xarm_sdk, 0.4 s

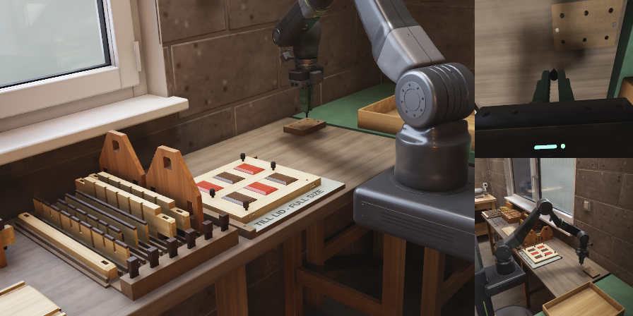R 592 -266 898, 0 0 -100, -1 -100 0, 11. Base. Camera -434 1043 1359, 67 -66 -35, -71 -70 -6
arm.set_servo_cartesian([591.6, -266.1, 898.3, 180.0, -0.1, -0.3])
arm.set_gripper_position(89)
base.move(0.0, 0.0, 0.0)

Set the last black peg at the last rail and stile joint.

arm.set_servo_cartesian([528.3, -184.6, 898.8, 180.2, 0.1, -0.3])
arm.set_gripper_position(4)
